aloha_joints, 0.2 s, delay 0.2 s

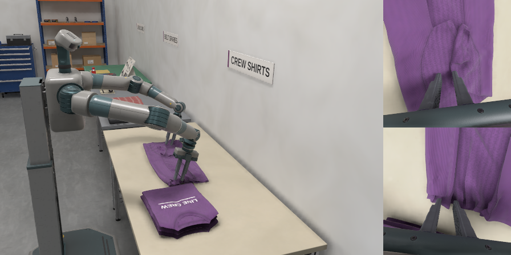R joints 85 36 -117 80 -77 73 -50, 593 -290 840, -29 0 -96, 96 -1 -29, 29. L joints 82 21 -111 58 -74 79 -57, 674 207 848, -29 0 -96, -96 0 29, 26. Torso joints 788. Base. Camera 81 -1980 1750, 31 89 -33, 95 -32 1
[1.429, 0.366, -1.937, 1.005, -1.287, 1.385, -0.988, 0.21, 1.487, 0.633, -2.038, 1.396, -1.343, 1.268, -0.875, 0.22, 0.788, 0.000, 0.000, 0.000]

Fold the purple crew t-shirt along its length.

[1.450, 0.387, -1.938, 1.056, -1.304, 1.364, -0.958, 0.21, 1.506, 0.647, -2.037, 1.431, -1.362, 1.258, -0.851, 0.22, 0.788, 0.000, 0.000, 0.000]
